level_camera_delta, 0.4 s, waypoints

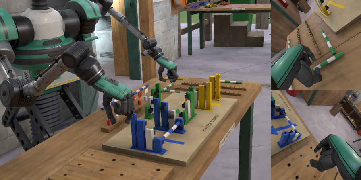R -66 380 950, -1 100 1, 100 1 -6, 12, tips 15 28 124, 15 66 125, 6 43 74, -10 40 66, -21 39 60. L 137 519 1759, 0 100 -1, -88 0 48, 11, tips 18 -28 107, 18 -65 108, 7 -44 74, -10 -40 66, -22 -39 59. Base. Camera 1345, -2 30 95, 100 6 0

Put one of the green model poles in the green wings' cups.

R500500500500500500499t500500500i500500500m500500500r500500500l500500500 L501514502500500500501i500499501m500500500r500500500l501500499 B500500500
